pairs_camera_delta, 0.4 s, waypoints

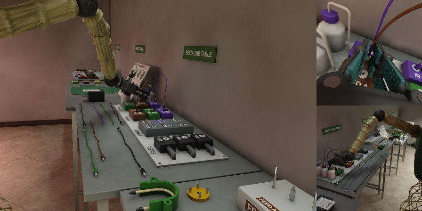R -76 -63 1550, 79 37 49, 44 21 -87, 12. Camera 378, 4 -97 -22

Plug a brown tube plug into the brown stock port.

position x=-6 y=+6 z=-3 rotation rx=-0.5 ry=-0.1 rz=+0.7 grip=-2
